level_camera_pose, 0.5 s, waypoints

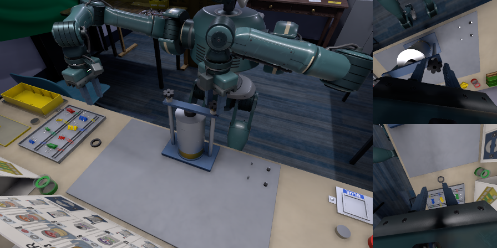R -317 425 565, 0 100 -1, -41 -1 -91, 38. L 75 398 481, 0 100 -1, 54 -1 -84, 42. Base. Camera 672, -1 70 71, 100 2 0
R421606391500600499459499409038 L519600370500600499554499416042 B500500500

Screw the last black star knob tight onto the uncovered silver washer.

L520592370501600499553499416083
